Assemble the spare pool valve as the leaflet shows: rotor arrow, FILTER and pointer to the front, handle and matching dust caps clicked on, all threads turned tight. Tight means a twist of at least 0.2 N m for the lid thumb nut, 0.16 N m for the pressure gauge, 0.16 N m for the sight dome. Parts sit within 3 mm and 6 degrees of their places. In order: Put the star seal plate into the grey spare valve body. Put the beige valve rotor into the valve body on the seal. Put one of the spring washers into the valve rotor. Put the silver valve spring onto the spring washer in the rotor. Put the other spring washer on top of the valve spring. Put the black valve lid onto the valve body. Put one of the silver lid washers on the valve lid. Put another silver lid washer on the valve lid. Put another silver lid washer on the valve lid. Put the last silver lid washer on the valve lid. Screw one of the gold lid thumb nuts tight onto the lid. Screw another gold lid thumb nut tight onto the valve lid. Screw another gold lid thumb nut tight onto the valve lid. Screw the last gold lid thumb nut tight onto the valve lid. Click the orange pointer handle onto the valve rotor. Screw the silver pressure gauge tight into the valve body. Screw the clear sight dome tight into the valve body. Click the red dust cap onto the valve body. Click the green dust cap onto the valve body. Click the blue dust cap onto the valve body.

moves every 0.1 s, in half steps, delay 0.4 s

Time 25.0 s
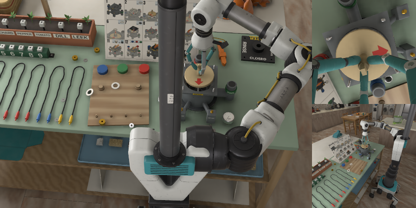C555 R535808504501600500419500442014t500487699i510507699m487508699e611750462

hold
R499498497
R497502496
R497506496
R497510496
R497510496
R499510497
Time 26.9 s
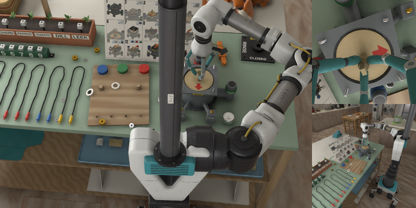C555 R535816503500600500419500442014t500487699i510506699m487508699e612754461

hold
Rt500510497i488492495m513491495
R499500497t500501500i500500501m500500501
R499498497t500499500i501500500m499500500
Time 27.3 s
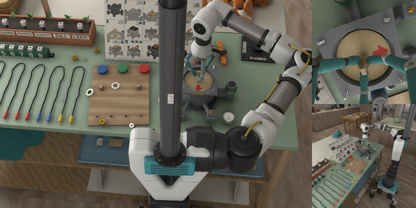C555 R535817503500600500419500442014t500487699i510506699m487508699e612755461

R499496497t500499500i501501500m499501500
Rt500498499i501501499m499501499
R496490498t500498500i502501500m498501500
R482478500499496497500t500491500i509505500m492504500
R463466507500488496500t500488500i512506500m490505500
R429466514500474491500t500491500m493504500
R398474522497458488500
R369488527497446483500
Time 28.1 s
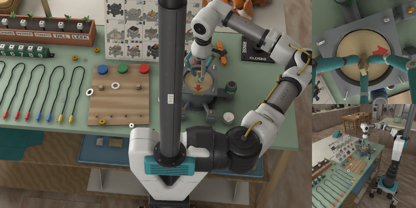C555 R535817503500600500419500442021t500483699i513508699m484510699e612755462

R349498531494436479500e335458573
R339508533493432477500e318450563
R337514534491430478500t500499500
R336524536491430478500
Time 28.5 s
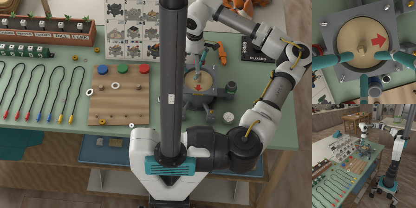C555 R522812507506600499432504427043t500472699i525514699m475514699e597751471

R338530535488432479500
R347536535487434480500
R358540531485438481500
R376544526486444484500
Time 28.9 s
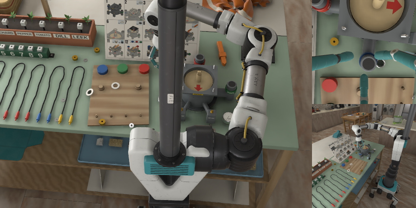C555 R499813512518598499461506408044t500472699i525514699m475514699e564744481

R396548523487452485500
R425548517490462488500
R452548512493472492500
R477536507
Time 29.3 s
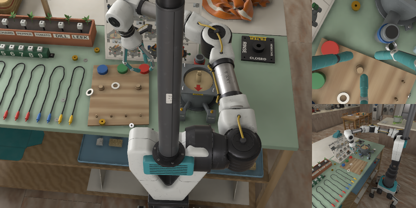C555 R475819518530596498498499400044t500471699i525514699m475514699e530747479

R492520503501492498500
hold
hold
hold
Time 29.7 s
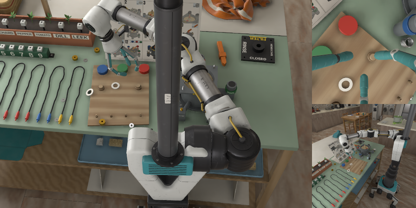C555 R463827521536593499519492402044t500471699i525514699m475514699e511752473

hold
hold
R503498499
R504498497
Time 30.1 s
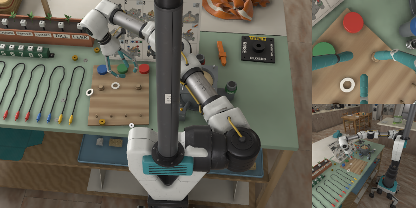C555 R462829521537593500521492403044t500471699i525514699m475514699e511753473

hold
hold
hold
B500501500
R501498498 B498507500
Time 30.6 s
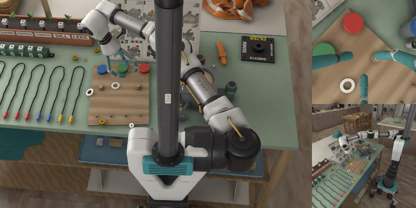C555 R463829521537593500521492403044t500471699i525514699m475514699e512753473

B494519500
B489534500
B485547500
B482556500
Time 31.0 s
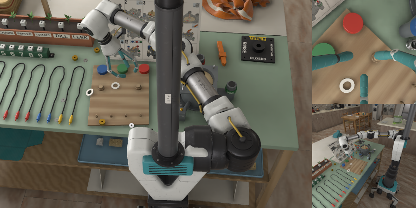C555 R462829521536593500521492403044t500471699i525514699m475514699e511753473

B480560501
B480559501
B481555500
R509496500499500502500 B483549500
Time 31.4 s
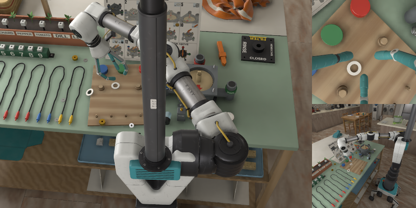C555 R445829516536593500521492403044t500471699i525514699m475514699e491753467

B487539501
B491526501
B496512500
R512496499
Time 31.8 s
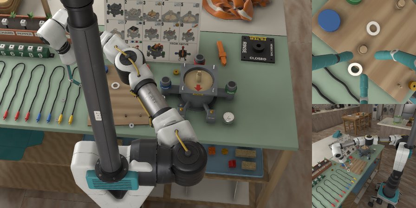C555 R420829509537593500521492403044t500471699i525514699m475514699e469753461

hold
hold
hold
R494500495
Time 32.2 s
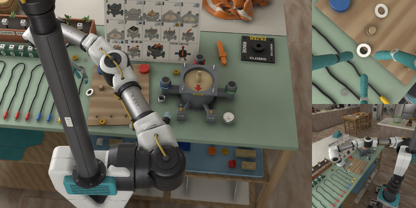C555 R413829507537593500521492403044t500471699i525514699m475514699e464753460

hold
hold
hold
hold
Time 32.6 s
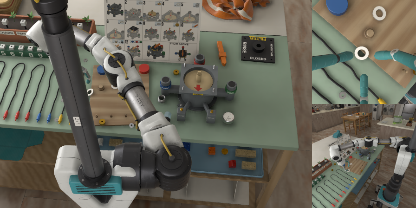C555 R414829507536593500521492403044t500471699i525514699m475514699e463753459

R504512497
R505528498
R508542497
R510546498
R511542496
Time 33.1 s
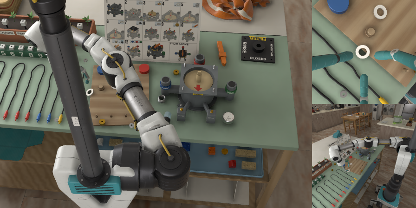C555 R414829507536593500521492403044t500471699i525514699m475514699e463753459

R508534497
R505520498
hold
R502502496
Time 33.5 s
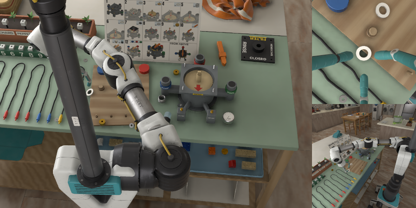C555 R415836507536593500521492403044t500471699i525514699m475514699e464757460

hold
hold
hold
R503498499
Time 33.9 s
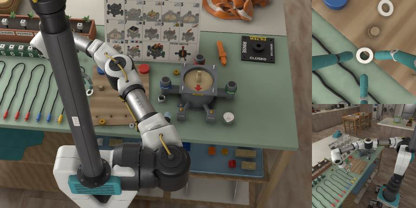C555 R416839508536593500521492403044t500471699i525514699m475514699e464758460

R507500499
R512502499
R512506499
R509508500
R505510498
R504510497
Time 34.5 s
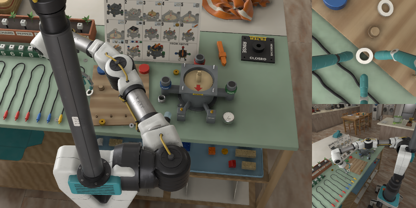C555 R417840508536593500521492403044t500471699i525514699m475514699e466759460

R504510497
R505510498
R505510498
R505510498
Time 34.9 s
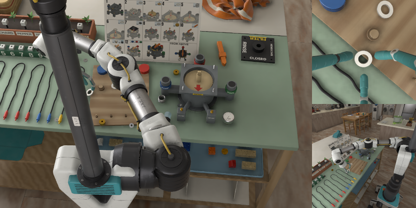C555 R418842508536593500521492403044t500471699i525514699m475514699e467759461

R505510498
R505510498
R505510498
R504510497
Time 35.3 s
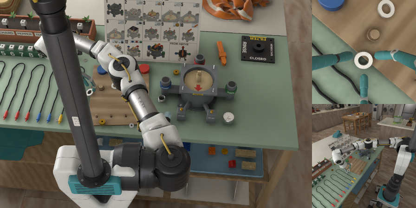C555 R418843508536593500521492403044t500471699i525514699m475514699e467760461

R504506497
R499498497
Rm499500501
hold
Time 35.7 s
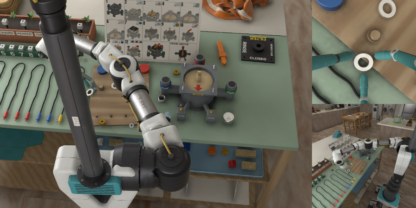C555 R419845508536593500521492403044t500471699i525514699m475514699e468761461

Rm498500501
Rm498500501
hold
Ri499500500m499500501
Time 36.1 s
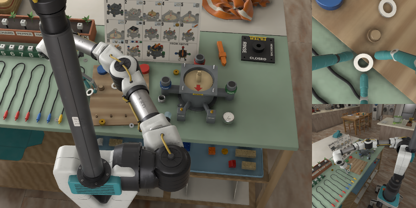C555 R419846508536593500521492403043t500471699i525514699m477514699e468761461

Rt500504500i496498500m504497500
hold
Ri496498500m504497500
Rt500504500i496498500m504498500
Ri496498500m504498500
Rt500504500i496498500m504498500
Rt500504500i496498500m504497500
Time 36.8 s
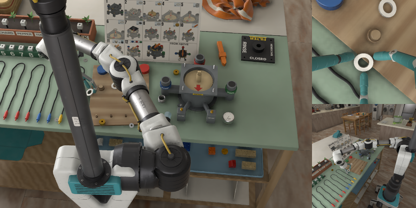C555 R419846508536593500521492403035t500475699i521512699m480511699e468761461

Ri501500500m500500499
Rt500502499i496497498m505497498
Rt500504499i491495497m509495497
R497490496
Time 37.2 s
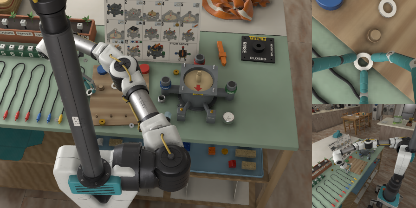C555 R419846508536593500521492403028t500479699i518510700m483510700e468761461

R492478498t500504499i492496498m509495498
R492476498t500505498i491495497m510495497
R493480497t500506498i490494497m511495496
Rt500508497i488493496m512494495
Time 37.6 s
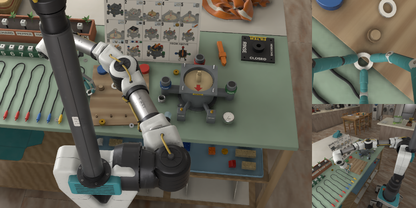C555 R419845508536593500521492403022t500482698i515509698m485508699e468761461

hold
hold
hold
R505478498
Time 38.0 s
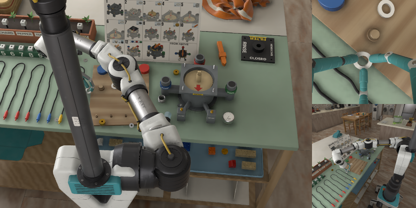C555 R418843508536593500521492403022t500482698i515508699m486508699e467760461

R517456497
R546436498500500504500
R578430496501500507500
R613428492499500511500
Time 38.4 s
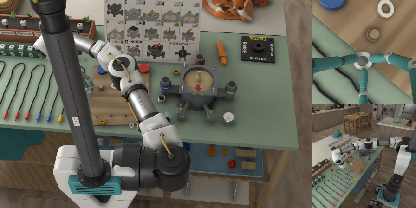C555 R418842508536593500521492403022t500482698i515509699m486508699e467759461

R636428490500500513500
R649430490499502515500
R654434490497502514500
R656438489498502513500
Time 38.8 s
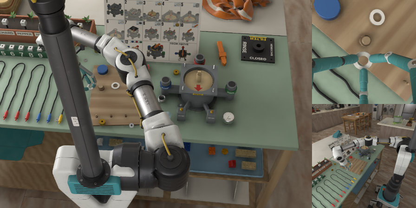C555 R426833508534594501522493403022t500482698i515509699m486508699e483752466

R656442489498500513500
R656444489498500513500
R658446490498502513500
R657448492498502513500
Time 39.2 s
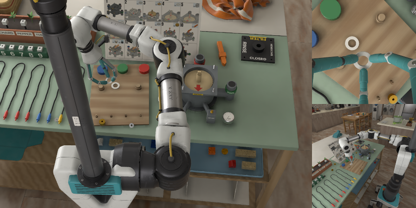C555 R449822507526597501522495403022t500482698i515509699m486508699e515746467

R658450490498502513500
R658456490498500513500
R658458490498500513500
R658462490500500513500
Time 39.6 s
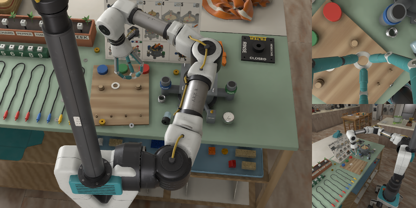C555 R475814505518598501522497402022t500482698i515509699m486508699e543743459

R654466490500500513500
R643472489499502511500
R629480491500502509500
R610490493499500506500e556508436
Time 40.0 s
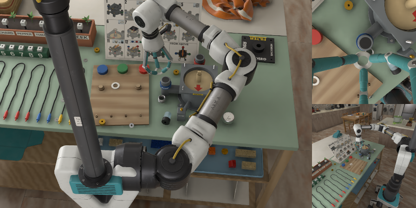C555 R504806504509600500522498402022t500482698i515509699m486508699e564743445

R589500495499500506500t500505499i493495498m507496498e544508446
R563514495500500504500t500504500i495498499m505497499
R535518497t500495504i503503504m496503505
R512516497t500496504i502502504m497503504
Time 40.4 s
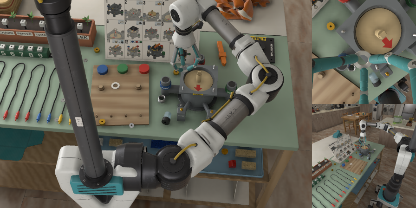C555 R524803503503600500521500402003t500488696i506503696m495503695e578745432

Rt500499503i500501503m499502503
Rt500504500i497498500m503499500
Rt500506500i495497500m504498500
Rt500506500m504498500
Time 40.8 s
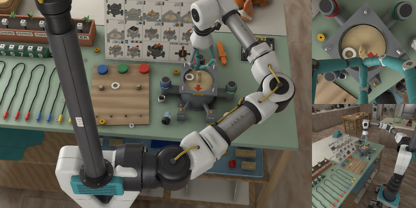C555 R535805503500600500521500402005t500488698i507503698m494503698e581746428

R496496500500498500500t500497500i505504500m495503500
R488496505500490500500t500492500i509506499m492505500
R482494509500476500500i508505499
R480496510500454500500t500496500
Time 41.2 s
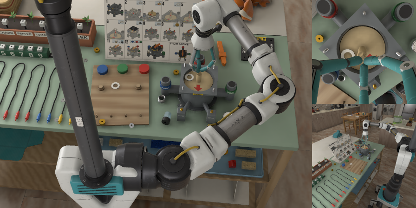C555 R535806502500600500521500402000t500492700i505502700m494503700e581746428

R483498507500432500500
R486500506501414498500
R488500505501406498500
R488500505501410498500
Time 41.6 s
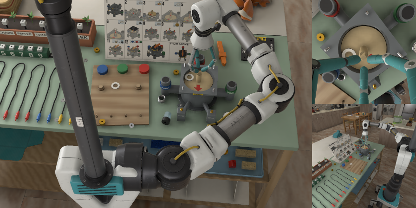C555 R533805504500600500528500404018t500485700i513508699m487507700e580746429

R488506505500422500500
R489520504500444500500
R489534504500464500500
R492544503
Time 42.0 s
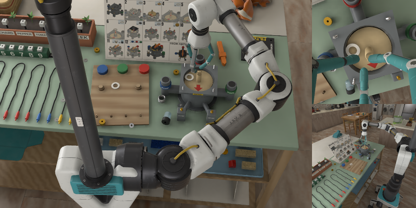C555 R531806505500600500573500432019t500484700i514508699m487508700e579747431

R494542499
R496528498
hold
hold
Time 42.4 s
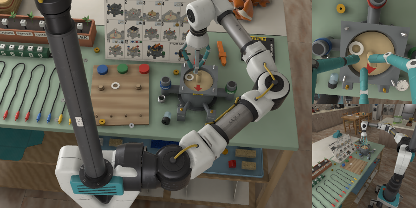C555 R530809506500600500588500453019t500484700i514508699m487508700e578749432

hold
hold
hold
hold
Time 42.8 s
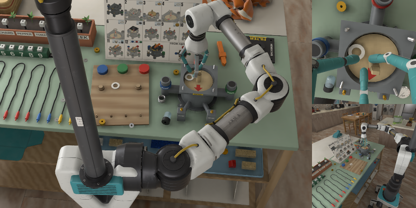C555 R530814506500600500589500454019t500484700i514508699m487508700e579750432

R495496497
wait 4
R498498499
R498502499
R497508501
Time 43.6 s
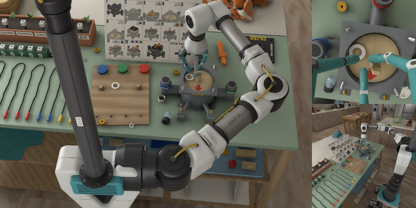C555 R529814506500600500589500454019t500484700i514508699m487508700e578750432

R496512498e500500500
R496512498
R496510498
R497510496
R498512499
R498512499
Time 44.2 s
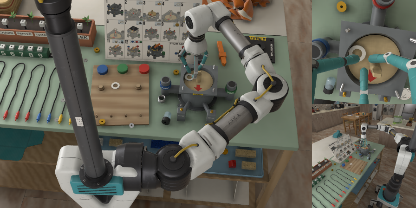C555 R529816506500600500589500454019t500484700i514508699m487508700e578750432

R498512499
R497512496
R497510496
R499510497
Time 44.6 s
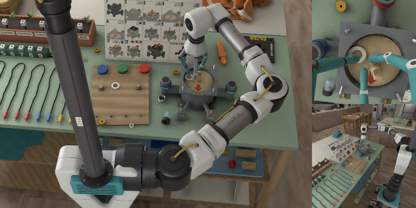C555 R529819507500600500589500454019t500484700i514508699m487508700e578751432

R498510499
R498512499
R498512499
R497510496
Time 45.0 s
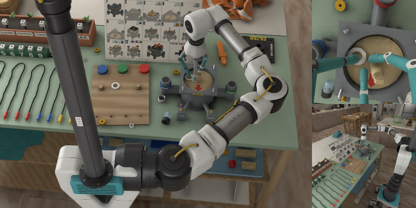C555 R529821506500600500589500454019t500484700i514508699m487508700e579752432

R497506496
hold
R498496499
Rm498500500
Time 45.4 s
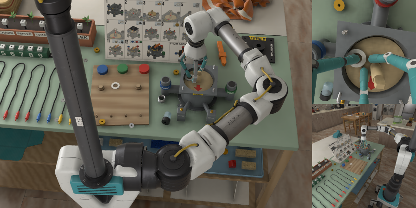C555 R529823507500600500589500454019t500484700i514508699m487508700e579753432

hold
hold
hold
hold
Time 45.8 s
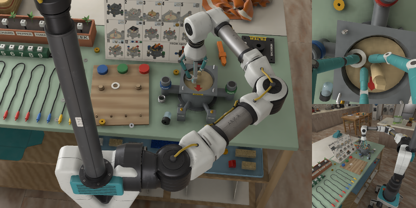C555 R529823506500600500589500454018t500484700i514508699m487508699e579753432

Rt500505500i496498500m504498500
hold
Rt500505500i496498500m504498500
Rt500505500i496498500m504498500
Rt500505500i496498500m504498500
Rt500505500i496497500m504498500
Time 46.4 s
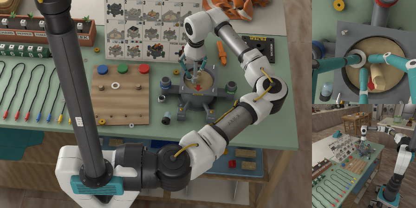C555 R529823507500600500589500454012t500488700i511506699m488506699e579753432

Rt500501500i496497500m501500500
Rt500504498i496497498m504498498
Rt500508497i492495496m508495496
Rt500507497
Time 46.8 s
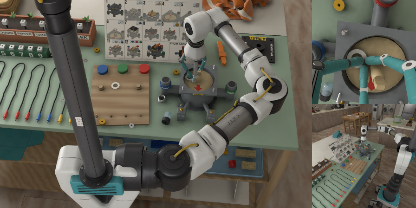C555 R529823507500600500589500454003t500493700i507504700m493505700e579753432

R497494496t500508497i491494496m509494496
R497484496t500509497i490493496m510493496
R497474496
R498468499
R498466499i490493495
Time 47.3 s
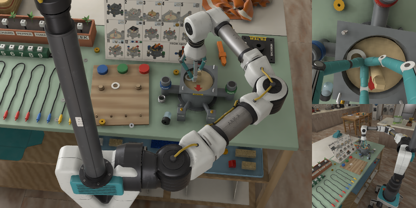C555 R529823507500600500589500454000t500495699i505504699m495504698e579753432

R498468499
R496472498
hold
hold
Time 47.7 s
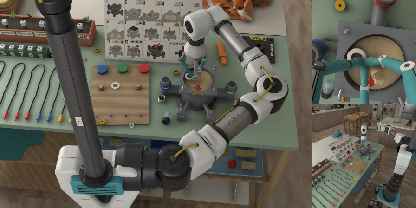C555 R529819506500600500589500454000t500495699i505504699m495504698e579751432

R499496497
hold
hold
hold
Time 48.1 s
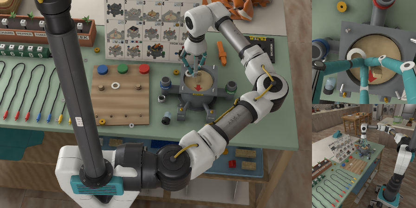C555 R529816507500600500589500454000t500495699i504504699m495504698e578750432

R496474498
R492452498
R463440493
R428452487
